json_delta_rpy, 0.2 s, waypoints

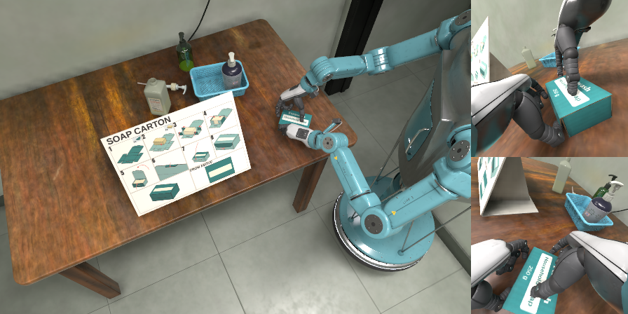R 553 -18 49, -16 34 -93, 97 -11 -21, 54, tips 14 -1 124, 15 92 125, 6 44 74. L 529 31 13, 24 -42 -88, -97 -4 -24, 37, tips 16 -11 113, 15 -82 113, 6 -44 74. Base. Camera 483 803 1083, 17 -49 -86, -95 -32 -1

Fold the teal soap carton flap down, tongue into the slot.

{"right": {"position": {"x": -0.9, "y": -0.2, "z": -5.8}, "rotation": {"roll": -0.3, "pitch": -0.6, "yaw": -0.1}, "grip": 0.41, "thumb": {"thumb_x": 0.0, "thumb_y": 7.0, "thumb_z": 0.0}, "index": {"index_x": -0.2, "index_y": -0.3, "index_z": -0.1}, "middle": {"middle_x": 0.0, "middle_y": 0.0, "middle_z": 0.1}}, "left": {"position": {"x": -1.2, "y": -2.7, "z": -0.4}, "rotation": {"roll": -0.3, "pitch": 0.1, "yaw": -0.1}, "grip": 0.40, "thumb": {"thumb_x": 1.8, "thumb_y": 2.4, "thumb_z": -0.3}, "index": {"index_x": 0.3, "index_y": 0.3, "index_z": 0.1}, "middle": {"middle_x": 0.0, "middle_y": 0.0, "middle_z": 0.1}}, "base": {"forward": 0.0, "left": 0.1, "turn_left": 0.0}}
